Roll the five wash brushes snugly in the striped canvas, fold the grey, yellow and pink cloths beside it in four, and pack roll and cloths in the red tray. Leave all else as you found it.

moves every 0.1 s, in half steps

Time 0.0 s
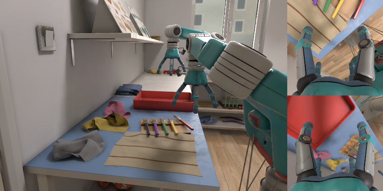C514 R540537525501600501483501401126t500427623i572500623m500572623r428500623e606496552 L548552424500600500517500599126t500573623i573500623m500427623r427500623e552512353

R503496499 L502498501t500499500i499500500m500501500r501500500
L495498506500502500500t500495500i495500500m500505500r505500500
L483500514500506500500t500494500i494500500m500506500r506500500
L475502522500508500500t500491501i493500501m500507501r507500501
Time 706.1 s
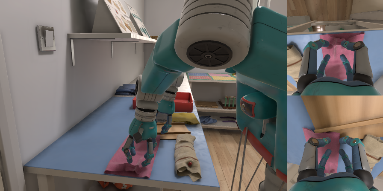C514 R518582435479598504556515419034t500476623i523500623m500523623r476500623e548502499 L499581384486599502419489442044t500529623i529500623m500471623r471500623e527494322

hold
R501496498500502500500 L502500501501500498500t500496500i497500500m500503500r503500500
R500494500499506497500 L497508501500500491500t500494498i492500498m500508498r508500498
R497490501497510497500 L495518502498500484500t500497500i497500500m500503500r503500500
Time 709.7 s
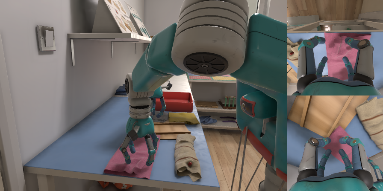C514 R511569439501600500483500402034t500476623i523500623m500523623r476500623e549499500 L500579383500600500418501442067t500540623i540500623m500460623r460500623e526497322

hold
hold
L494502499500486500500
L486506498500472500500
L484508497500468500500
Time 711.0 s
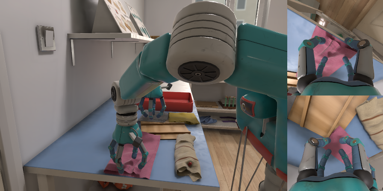C514 R511569439501600500483500401034t500476623i523500623m500523623r476500623e549499500 L490585383500600500464500407066t500540623i540500623m500460623r460500623e524500326

L486508498500470500500e497504516
L490510498500482500500
L498514499
L502514501
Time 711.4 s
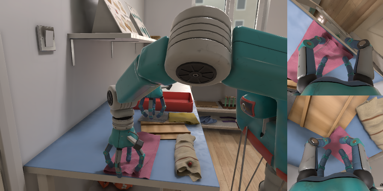C514 R511569439501600500483500401034t500476623i523500623m500523623r476500623e549499500 L488588382500600500478500402066t500540623i540500623m500460623r461500623e524501328

L502510501t500502500i502500500m500498500r498500500
L503504499
L505502498t500504500i504500500m500496500r495500500
L506500496r494500500
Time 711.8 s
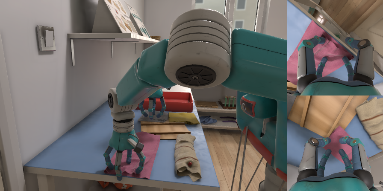C514 R511569439501600500483500402034t500476623i523500623m500523623r476500623e549499500 L488589382500600500478500402069t500542623i541500623m500459623r460500623e524502329

L508500497t500503500i506500500m500495500r493500500
L506500496t500503500i506500500m500494500r492500500
L506500496t500503500i508500500m500493500r491500500
L506500496t500503500i508500500m500493500r491500500
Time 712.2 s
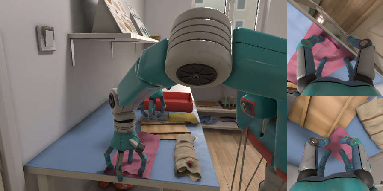C514 R511569439501600500483500402034t500476623i523500623m500523623r476500623e549499500 L489589382500600500478500402078t500545623i545500623m500454623r455500623e524502328

L506500496t500504500i508500500m500493500r491500500
L506500496i507500500m500494500r492500500
L506500496t500504500i507500500m500493500r491500500
L506500496r492500500
